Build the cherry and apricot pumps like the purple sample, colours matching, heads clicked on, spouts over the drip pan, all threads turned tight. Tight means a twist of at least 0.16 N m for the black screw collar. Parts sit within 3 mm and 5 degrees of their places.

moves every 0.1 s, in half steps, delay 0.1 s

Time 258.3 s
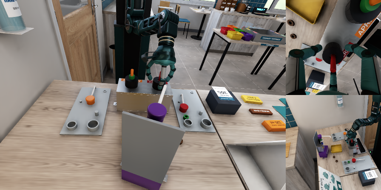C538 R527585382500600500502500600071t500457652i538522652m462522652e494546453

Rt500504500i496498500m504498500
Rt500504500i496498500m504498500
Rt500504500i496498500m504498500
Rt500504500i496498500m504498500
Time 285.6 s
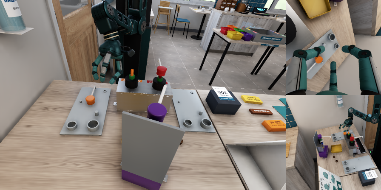C538 R466582370480581445411462476054t500465652i531518653m469518652e495546452

R455532511514588446500
R455536515515590450500
R457538515515590454500
R460542517517592458500
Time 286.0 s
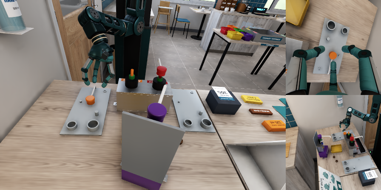C538 R457589374483593466407497536054t500465652i531518653m469518652e493546449

R460546517520594462500
R460552519522596465500
R466558518525592471500
R477558513526578477500
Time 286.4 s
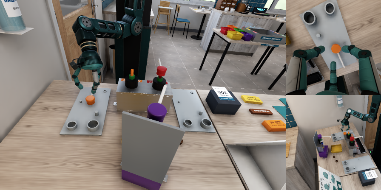C538 R450599377492599487443507582054t500465652i531518653m469518652e491546447

R487548506520556484500
R494526503511530491500
hold
hold
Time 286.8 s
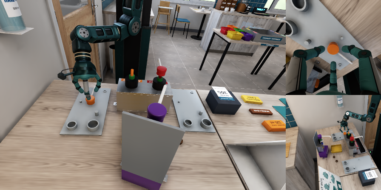C538 R447607379501600500475500597054t500465652i531518653m469518652e488546444

hold
R502500500
R502506500
R500520500
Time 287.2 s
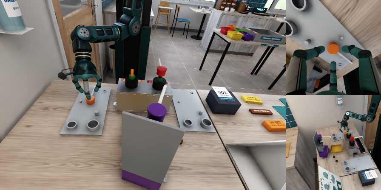C538 R448607379500600500475500597054t500465652i531518653m469518652e488546444

R500534500
R500542500
R500538500
R500522500
